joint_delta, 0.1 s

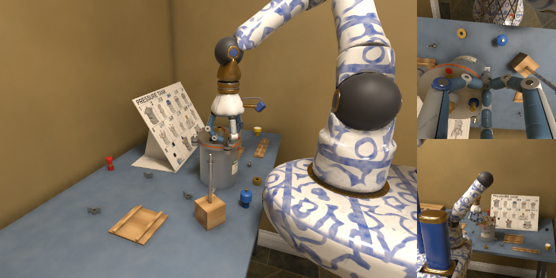R joints -94 -39 -97 134 -51 54 -31, 358 -94 176, -1 -1 -100, 46 89 -1, 16, tips 0 -17 133, 14 8 132, -12 7 132. Torso joints 582. Base. Camera 201 533 453, 30 -88 -38, -95 -32 0

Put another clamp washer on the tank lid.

R501501500502498498501485t500505497i492495495m507497496 B500500500
